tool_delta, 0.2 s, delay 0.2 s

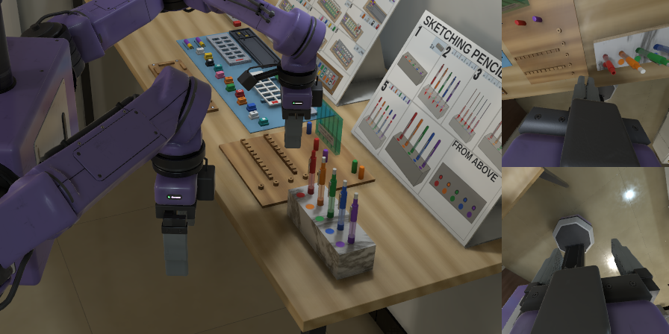R -80 707 866, 0 100 0, -2 0 -100, 94. L 91 806 1282, 0 100 4, 1 4 -100, 5. Base. Camera 953, 1 56 83, 100 -2 0

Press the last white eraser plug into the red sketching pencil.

R500500500 L543538463495500500501 B500500500
